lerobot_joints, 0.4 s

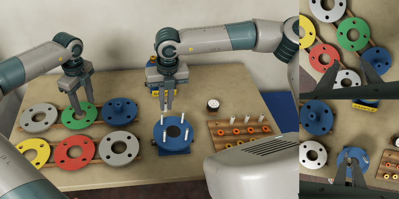R joints 111 13 -98 97 -71 85 -97, 553 25 1018, -1 -1 -100, -2 -100 1, 14. L joints 115 46 -114 96 -73 84 -81, 629 311 992, 0 0 -100, 81 -59 0, 62. Torso joints 641. Camera -33 176 1688, 68 -11 -73, -17 -99 -1
{"right_j1.pos": 110.5, "right_j2.pos": 12.9, "right_j3.pos": -98.3, "right_j4.pos": 96.9, "right_j5.pos": -70.5, "right_j6.pos": 84.7, "right_j7.pos": -97.4, "right_grip.pos": 11, "left_j1.pos": 115.3, "left_j2.pos": 45.7, "left_j3.pos": -113.6, "left_j4.pos": 95.6, "left_j5.pos": -73.2, "left_j6.pos": 83.5, "left_j7.pos": -80.6, "left_grip.pos": 48, "t1.pos": 641.4}

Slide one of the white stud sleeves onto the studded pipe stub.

{"right_j1.pos": 110.0, "right_j2.pos": 11.5, "right_j3.pos": -98.3, "right_j4.pos": 96.2, "right_j5.pos": -71.0, "right_j6.pos": 84.1, "right_j7.pos": -96.7, "right_grip.pos": 6, "left_j1.pos": 110.7, "left_j2.pos": 47.8, "left_j3.pos": -116.5, "left_j4.pos": 93.4, "left_j5.pos": -76.8, "left_j6.pos": 78.2, "left_j7.pos": -64.0, "left_grip.pos": 48, "t1.pos": 641.4}
